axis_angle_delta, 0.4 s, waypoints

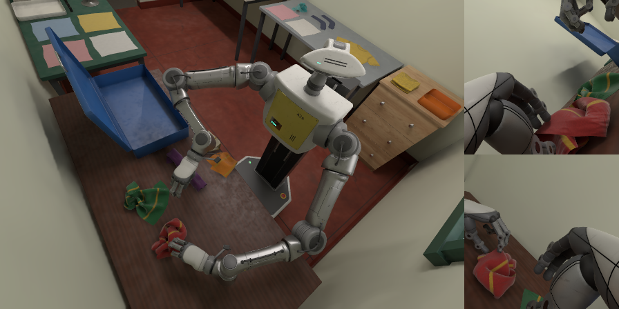R 637 -87 933, 36 11 -93, 89 26 38, 37, tips 14 24 134, 25 77 135, 7 77 135, -11 43 71. L 769 64 828, 32 -65 -69, -30 62 -72, 27, tips 15 -29 134, 26 -73 135, 7 -72 135, -11 -43 71. Base. Camera 789 230 1776, -44 -32 -84, -74 66 14

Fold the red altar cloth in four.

right position: 0.0 0.0 0.0; gripper: 3.8; thumb: 0.0 0.0 0.0; middle: 0.0 0.0 0.0; ring: 0.0 0.0 0.0
left position: 0.2 -0.4 0.0; rotation: 0.58 -0.28 0.76 0.1; gripper: 2.8; thumb: -0.1 0.1 0.0; index: 0.0 0.0 0.0; middle: 0.0 -0.1 0.0; ring: 0.0 0.0 0.0
base: 0.0 0.0 0.0
